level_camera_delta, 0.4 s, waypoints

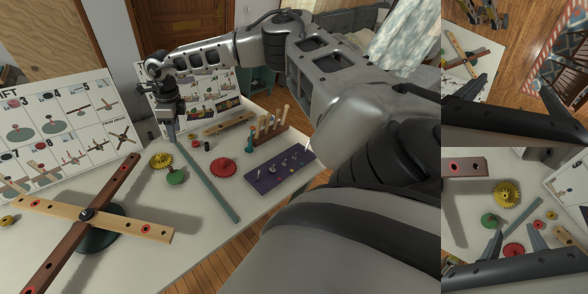R -146 375 458, -1 100 -1, 0 1 100, 50. L -499 -46 -157, 0 100 0, -71 0 -71, 110. Base. Head -45 44. Camera 501, 0 69 72, 100 0 0

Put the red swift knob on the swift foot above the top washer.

R547531565501500499500 L500500500500500500500 B500500500 E501500
